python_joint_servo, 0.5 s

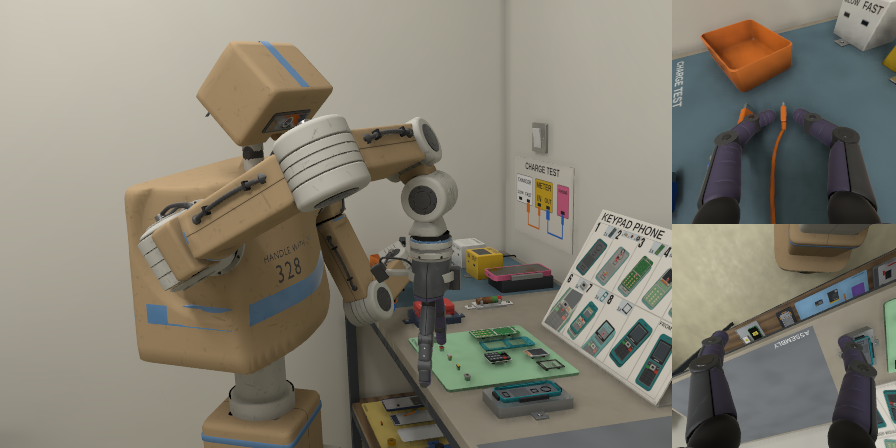R joints 121 22 -100 106 -84 26 83, 368 -180 187, 0 0 -100, 0 100 0, 126, tips 0 -74 146, 0 74 147. L joints 23 -2 78 105 32 -38 58, 131 761 12, -6 86 -50, 100 7 0, 20, tips 0 19 146, 0 -18 146. Torso joints 449. Base. Camera 525 -1085 581, -30 93 -21, 95 30 -5
right.servo_j([2.115, 0.389, -1.749, 1.847, -1.463, 0.455, 1.440])
right.gripper.move(0.126)
right.move_thumb(0.000, -0.074, 0.146)
right.move_index(0.000, 0.074, 0.147)
left.servo_j([0.404, -0.028, 1.358, 1.840, 0.559, -0.672, 1.015])
left.gripper.move(0.020)
left.move_thumb(0.000, 0.019, 0.146)
left.move_index(0.000, -0.018, 0.146)
torso.move(0.449)
base.move(0.000, 0.000, 0.000)

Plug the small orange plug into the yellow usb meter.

right.servo_j([2.116, 0.390, -1.748, 1.848, -1.464, 0.456, 1.441])
left.servo_j([0.414, -0.020, 1.351, 1.843, 0.589, -0.684, 0.984])
left.gripper.move(0.000)
left.move_thumb(0.000, 0.008, 0.142)
left.move_index(0.000, -0.002, 0.140)
